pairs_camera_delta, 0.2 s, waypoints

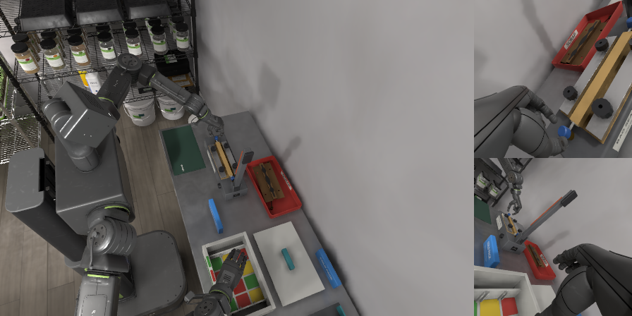R -23 342 912, 11 20 97, 37 -92 15, 81, tips 13 -11 103, 18 89 104, 3 89 105, -11 90 102, -24 88 86. L -97 -107 1353, -7 59 80, -100 -5 -5, 12, tips 12 -22 104, 13 -57 105, 6 -37 62, -8 -34 55, -18 -32 50. Base. Camera 1978, 7 -59 -80

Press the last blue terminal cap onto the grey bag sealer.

R: position x=+0 y=+0 z=+0 thumb thumb_x=+0 thumb_y=+0 thumb_z=+0 index index_x=+0 index_y=+0 index_z=+0 middle middle_x=+0 middle_y=+0 middle_z=+0 ring ring_x=+0 ring_y=+0 ring_z=+0 little little_x=+0 little_y=+0 little_z=+0 | L: position x=-1 y=+8 z=+11 grip=-1 thumb thumb_x=+1 thumb_y=-1 thumb_z=+0 index index_x=-1 index_y=-1 index_z=+0 middle middle_x=+0 middle_y=+0 middle_z=+0 ring ring_x=+0 ring_y=+1 ring_z=+1 little little_x=+0 little_y=+0 little_z=+0 | base forward=+0 left=+0 turn_left=+0.0
